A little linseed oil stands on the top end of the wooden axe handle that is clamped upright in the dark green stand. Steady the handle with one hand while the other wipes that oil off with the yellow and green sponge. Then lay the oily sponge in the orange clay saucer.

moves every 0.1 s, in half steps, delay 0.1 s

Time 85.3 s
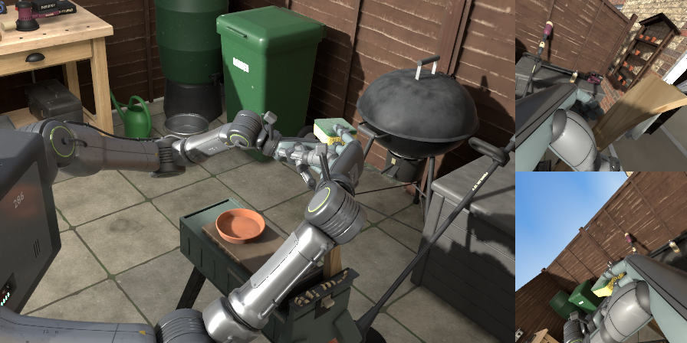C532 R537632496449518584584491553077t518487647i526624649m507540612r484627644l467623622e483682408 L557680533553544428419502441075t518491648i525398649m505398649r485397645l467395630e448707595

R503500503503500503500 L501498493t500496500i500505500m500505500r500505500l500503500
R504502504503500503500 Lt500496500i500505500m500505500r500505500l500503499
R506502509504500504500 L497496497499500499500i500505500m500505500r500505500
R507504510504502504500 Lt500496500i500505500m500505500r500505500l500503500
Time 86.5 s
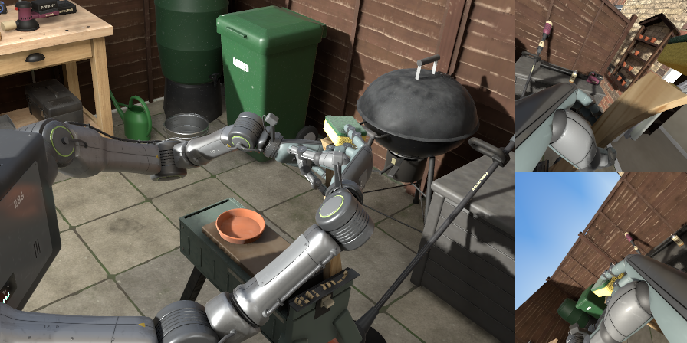C532 R543635502449505586586494551077t518487647i526624649m507540612r484627644l467623622e482682412 L558680532554543428419502441044t518477648i525416649m505416649r485415645l467411630e448708594

R503502506503502503500 Lt500495500i500505500m500505500r500505500l500505500
R500500503 Lt499495500i500505500m500505500r500505500l500505500
R499500501 Lt499495500i500501500m500500499r500505500l500505500
R497498500501500501500 Lt500494500i500499500r499500500l500505500
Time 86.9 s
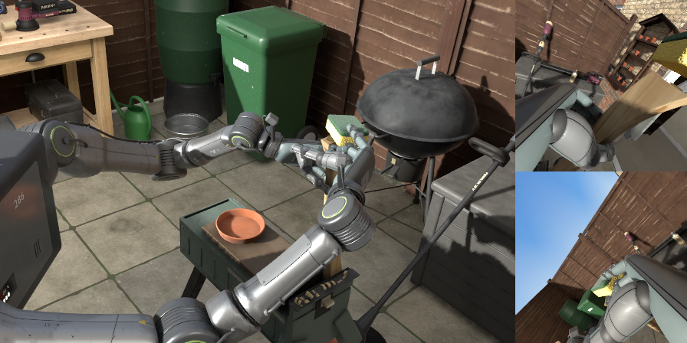C532 R544635504449503586586495551077t518487647i526624649m507540612r484627644l467623622e482681413 L558680532554543428419502441033t518471648i525421650m505420650r485420645l467418630e448708594

Lt500497499i500503499m500502499r500501499l500506500
Lt501492498i500507499m500505500r500503499l500505500
Lt501487497i500511498m500507499
Lt501484496i500511497m500507498
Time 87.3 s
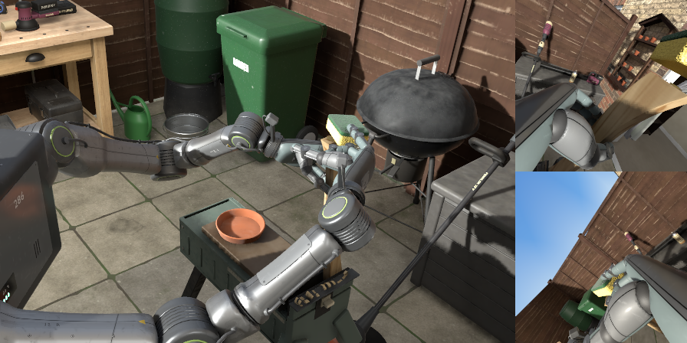C532 R545635504449502586586495551077t518487647i526624649m507540612r484627644l467623622e482681413 L558680532554543428419502441031t518470648i525422650m505420649r485420645l467424630e448708594

Lt501483496l500501500
R494500494 Ll500501500
R494504494 Lr500503499
R496512496501500499500
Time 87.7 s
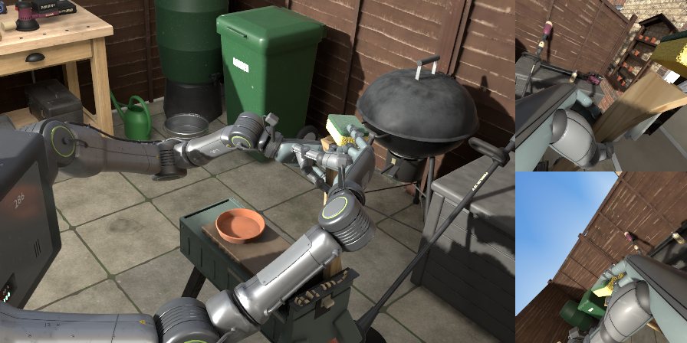C532 R545636504449502586586495551077t518487647i526624649m507540612r484627644l467623622e482681413 L558680532554543428419502441030t518469648i525422649m505421649r485420645l467425630e448708594

R496520496
R494524497
R494522497
R490514496
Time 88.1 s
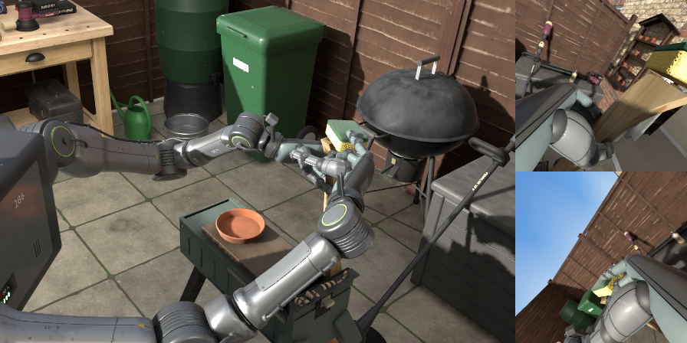C532 R545639504449502586586495551077t518487647i526624649m507540612r484627644l467623622e481684413 L558680532554543428419502441030t518469648i525422649m505421649r485420645l467426630e448708594

R483506494499494499500
R472500494499488499500
R462498495500482500500
R460498494500482500500
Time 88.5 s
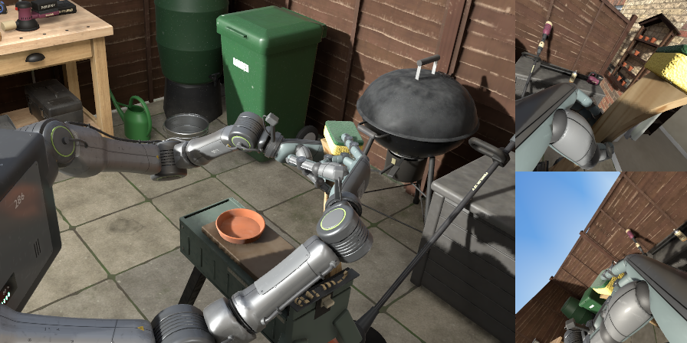C532 R541641503445503583583495555077t518487647i526624649m507540612r484627644l467623622e481685413 L558680532554543428419502441030t518469648i525422649m505421649r485420645l467426630e448708594

hold
R490496496501498499500
R514496497500510500500
R528498500500516500500
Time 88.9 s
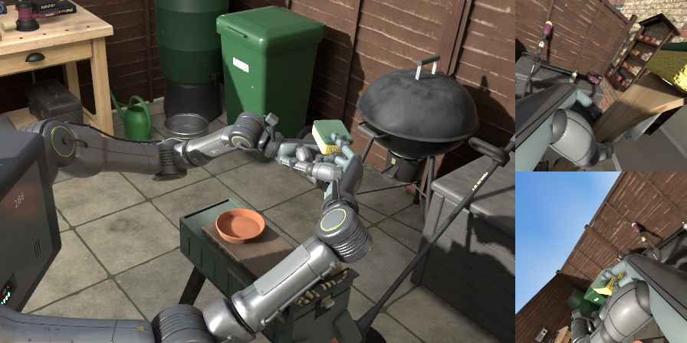C532 R539641503442502582581494558077t518487647i526623649m507540612r484627644l467623622e481686414 L558680532554543428419502441030t518469648i525422649m505421649r485420645l467426630e448708594

R533498499500518500500
hold
R499496499500502500500
R477496497500492500500
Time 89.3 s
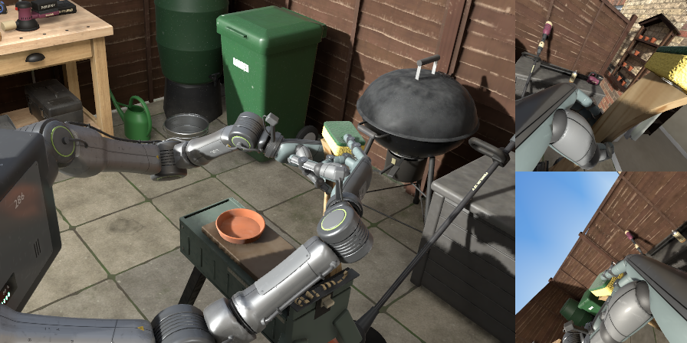C532 R544641503448503586585495552077t518487647i526623649m507540612r484627644l467623622e481685413 L558680532554543428419502441030t518469648i525422649m505421649r485420645l467426630e448708594

R462496495500484500500
R459498495500482500500
R470498495
R490498496500498500500
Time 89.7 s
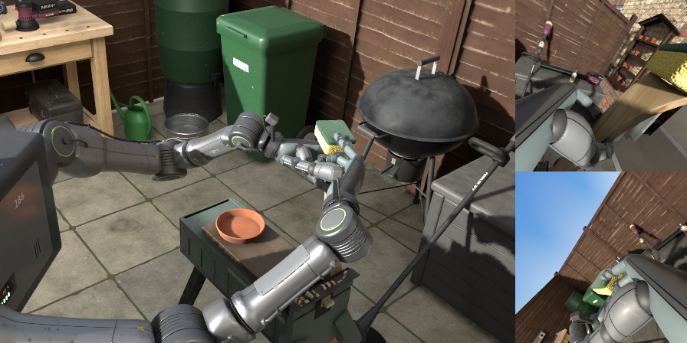C532 R538641503441502581581495559077t518487647i526623649m507540612r484627644l467623622e481686414 L558680532554543428419502441030t518469648i525422649m505421649r485420645l467426630e448708594

R514498497501508499500
R530498499500516500500
R533496499500518500500
R520496497
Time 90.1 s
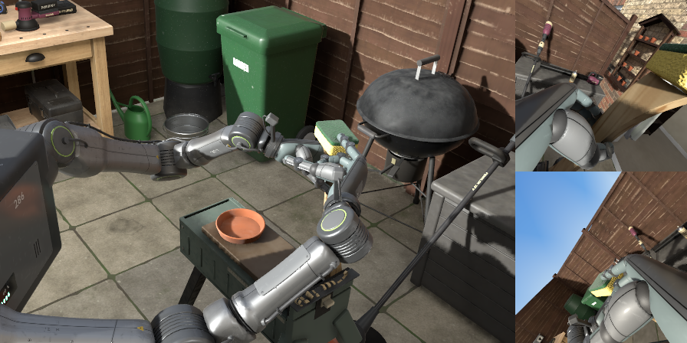C532 R543641503447502584584495553077t518487647i526623649m507540612r484627644l467623622e481685413 L558680532554543428419502441030t518469648i525422649m505421649r485420645l467426630e448708594

R497496497500502500500
R477496497500492500500
R460496497500484500500
R459498495501482499500
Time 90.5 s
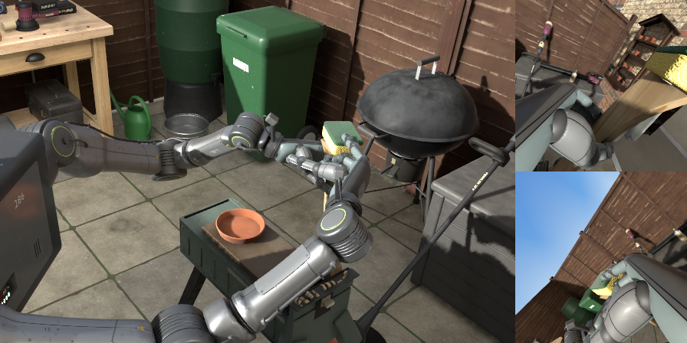C532 R541641503445503583583495555077t518487647i526623649m507540612r484627644l467623622e481685414 L558680532554543428419502441030t518469648i525422649m505421649r485420645l467426630e448708594

R472498494
R493498496500498500500
R516498499500508500500
R528498500500516500500
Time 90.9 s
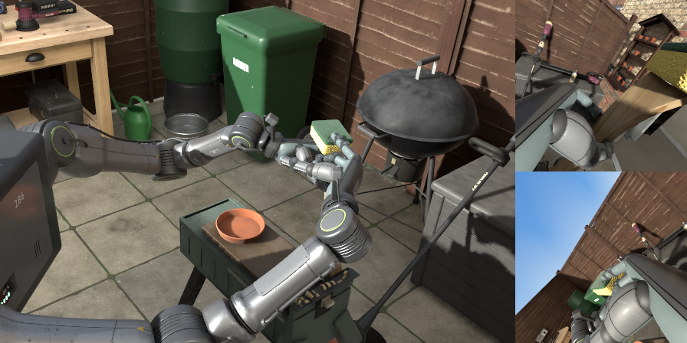C532 R539641503442502582581495558077t518487647i526623649m507540612r484627644l467623622e481685414 L558680532554543428419502441030t518469648i525422649m505421649r485420645l467426630e448708594

R531498500499518499500
R523492497499514499500
R509484494
R493474487500504497500
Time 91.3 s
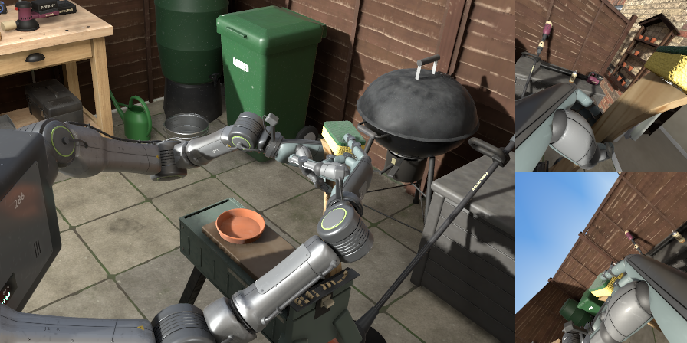C532 R544640503449503586586494551077t518487647i526623649m507540612r484627644l467623622e481684413 L558680532554543428419502441030t518469648i525422649m505421649r485420645l467426630e448708594

R478462480500502492500
R466460469499502484500
R457464461497500477500
R457474461496500476500
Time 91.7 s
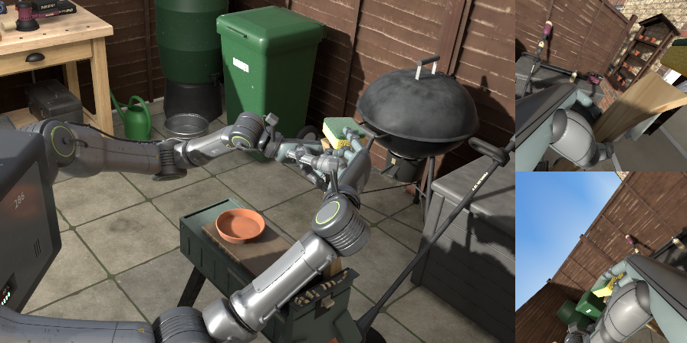C532 R540635499451508587586488550077t518487647i526623649m507540612r484627644l467623622e481686411 L558680532554543428419502441030t518469648i525422649m505421649r485420645l467426630e448708594

R464484466496498479500
R473490476499498484500
hold
hold
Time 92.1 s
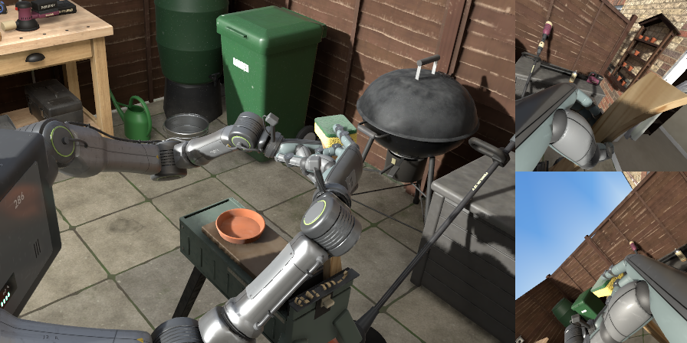C532 R536633495452514586584480550077t518487647i526623649m507540612r484627644l467623622e481688408 L558680532554543428419502441030t518469648i525422649m505421649r485420645l467426630e448708594

R494498497
hold
hold
L494496500t501491498i499506499m500503499r501502499
